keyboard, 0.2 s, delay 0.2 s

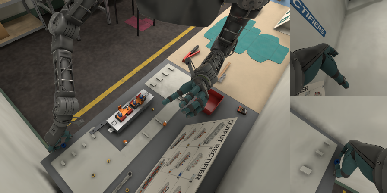R -361 796 288, -1 100 -1, -66 -1 -75, 16, tips 17 25 107, 17 69 108, 7 43 74, -10 40 66. L 92 411 270, -82 15 -55, -27 75 61, 96, tips 15 12 123, 21 -106 124, 4 -106 125, -13 -107 122. Base. Camera 805, 2 81 58, 100 -3 0

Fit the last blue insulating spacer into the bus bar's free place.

R> d1 f4 x1
